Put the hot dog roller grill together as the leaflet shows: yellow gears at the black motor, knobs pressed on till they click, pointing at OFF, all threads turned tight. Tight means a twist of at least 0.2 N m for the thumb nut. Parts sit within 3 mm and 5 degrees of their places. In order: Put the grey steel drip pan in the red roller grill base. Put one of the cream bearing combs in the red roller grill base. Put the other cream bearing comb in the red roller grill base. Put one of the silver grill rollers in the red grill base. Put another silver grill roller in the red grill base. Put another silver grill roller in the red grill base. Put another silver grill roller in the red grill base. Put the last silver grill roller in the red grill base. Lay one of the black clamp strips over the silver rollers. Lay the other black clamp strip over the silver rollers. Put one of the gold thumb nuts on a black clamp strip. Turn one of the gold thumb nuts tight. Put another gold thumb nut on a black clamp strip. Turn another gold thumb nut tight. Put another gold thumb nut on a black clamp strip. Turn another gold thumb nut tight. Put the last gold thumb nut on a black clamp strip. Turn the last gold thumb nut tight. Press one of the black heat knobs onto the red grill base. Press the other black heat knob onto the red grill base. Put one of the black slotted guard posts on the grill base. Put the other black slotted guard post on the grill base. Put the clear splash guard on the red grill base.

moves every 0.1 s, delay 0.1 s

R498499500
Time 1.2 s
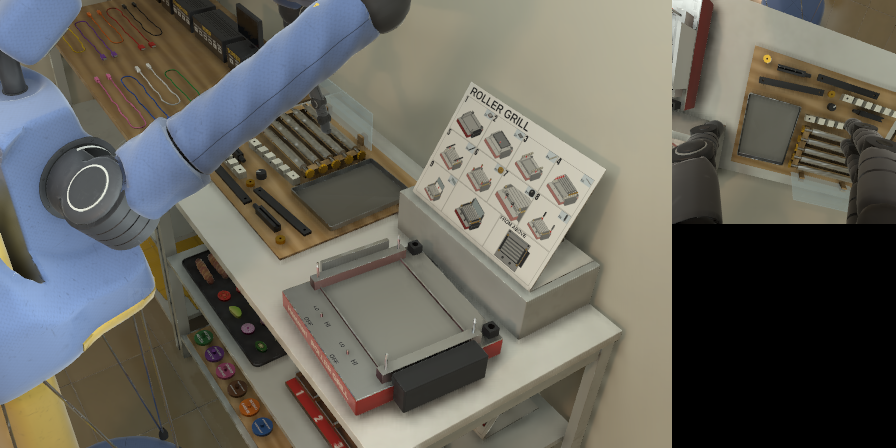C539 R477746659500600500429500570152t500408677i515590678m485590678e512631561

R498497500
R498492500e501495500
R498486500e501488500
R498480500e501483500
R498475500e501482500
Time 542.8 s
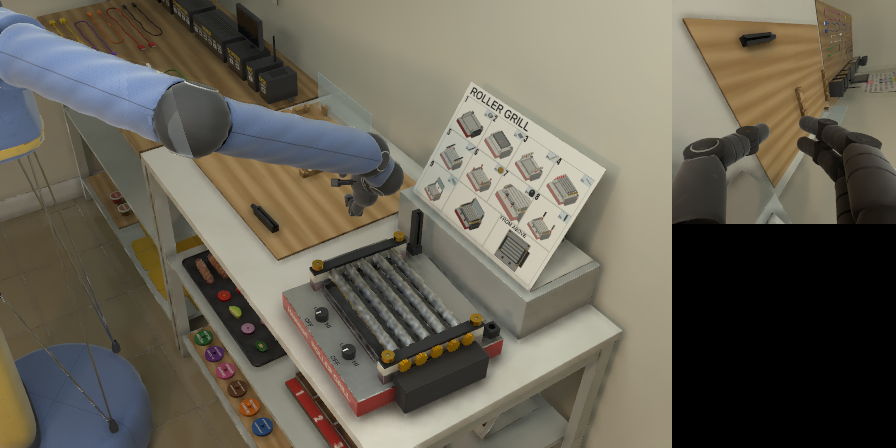C539 R503780628475566571486425565037t500470677i515529678m485529678e438663514

R469512508496473473500e502501500
R469512508496471474500e503500504
R469512508496470475500
R469512508496469477500
R469512508495469478500e507500509
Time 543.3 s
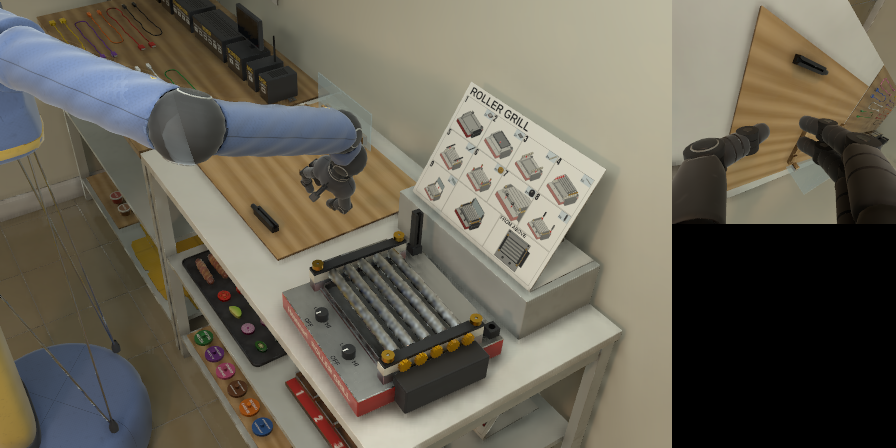C539 R487788631479582554423452542037t500470677i515529678m485529678e439661514

R469513508495468479500e507503511
R468513507495467481500e510499513
R469512508494466482500e511503516
R469513508494466484500
R470513508494466486500
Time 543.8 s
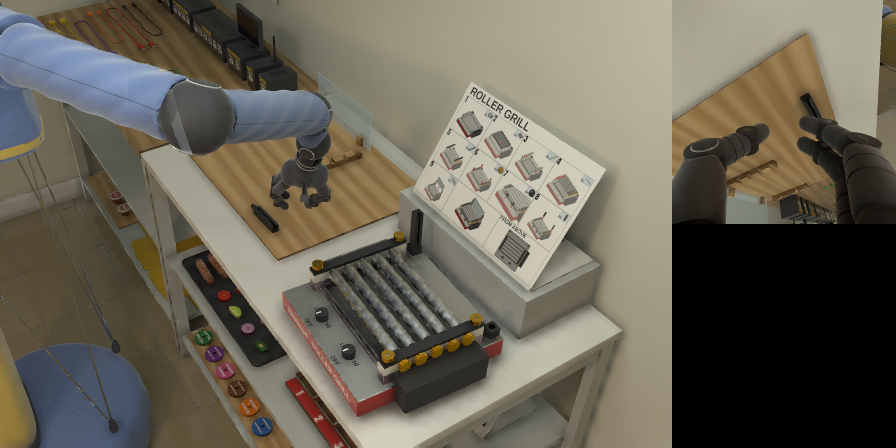C539 R473795634483592536401484494037t500470677i515529678m485529678e442662519

R472511507494468488500
R477509506495475491500
R484506504496482494500
R491502502497491497500e505504509
R495499501499497500500
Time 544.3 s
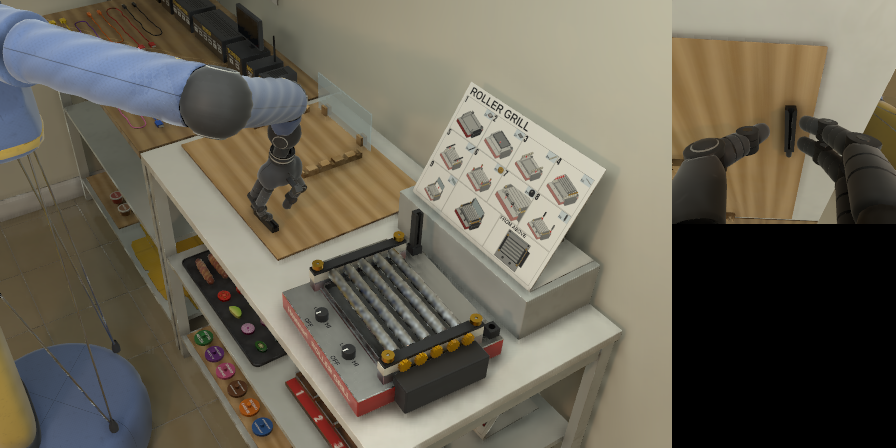C539 R460802636488597519417501444037t500470677i515529678m485529678e448662530

R498499500
hold
hold
hold
hold
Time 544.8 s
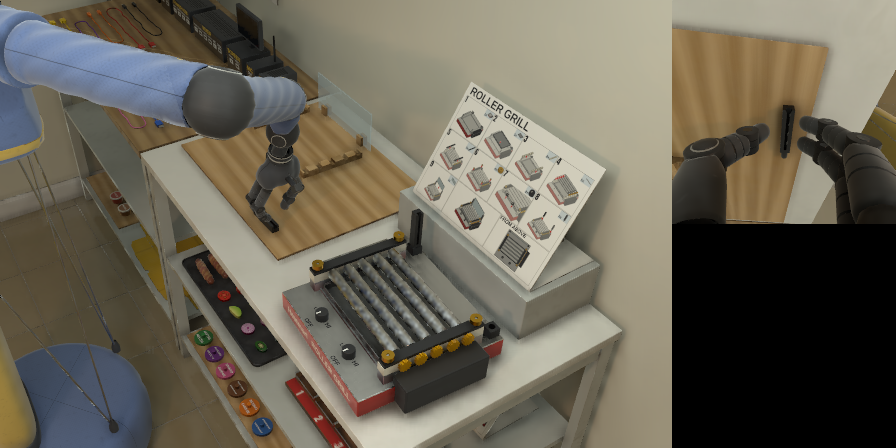C539 R460802637487597519418500443037t500470677i515529678m485529678e448662530

R499499501
hold
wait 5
R495508500
R492517500
R493518500
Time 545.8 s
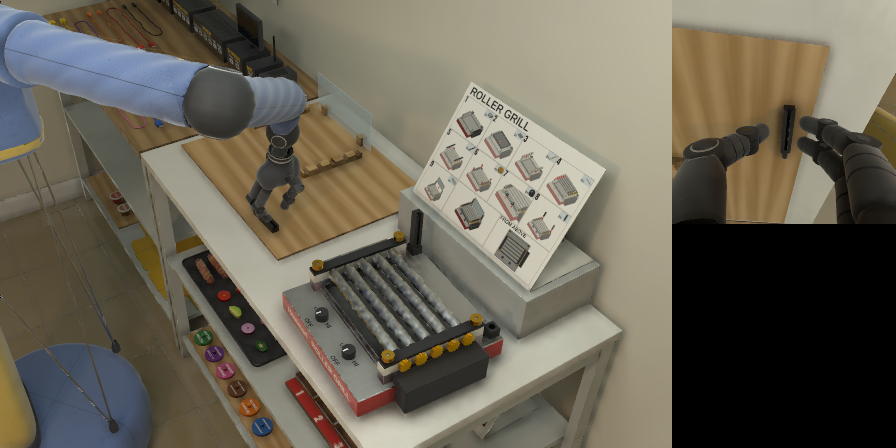C539 R459805637487597518418500443037t500470677i515529678m485529678e449664531

R495515500
R497513500
R498511500
R498506500
hold
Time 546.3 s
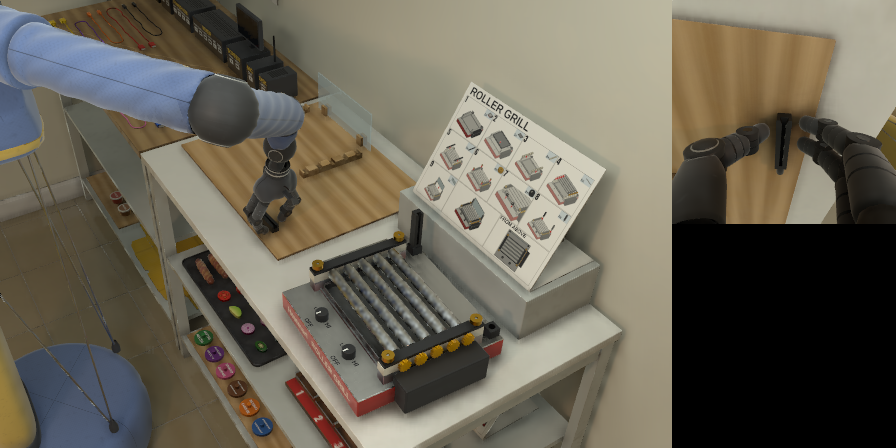C539 R457813636487597518418500443037t500470677i515529678m485529678e449668533

hold
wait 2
Rt500505500i500496500m500495500
hold
Rt500505500i500496500m500495500
Rt500505500i500496500m500495500
